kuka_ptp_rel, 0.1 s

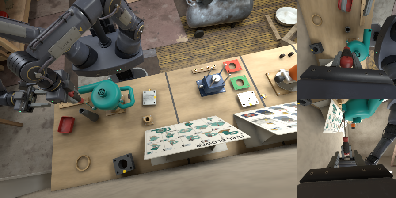R joints 52 22 27 106 54 83 -129, 405 -196 336, 18 98 -7, -98 18 -1, 45. L joints -41 43 4 62 -17 91 130, 431 -73 352, 0 0 -100, -99 12 -1, 31. Torso joints 525. Base. Camera 714 242 888, -36 -3 -93, 19 98 -10

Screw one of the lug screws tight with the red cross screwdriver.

L: PTP_REL {A1 -1.41, A2 -0.13, A3 -2.74, A4 0.25, A5 1.58, A6 -0.36, A7 11.15}
L: GRIP(0.0)
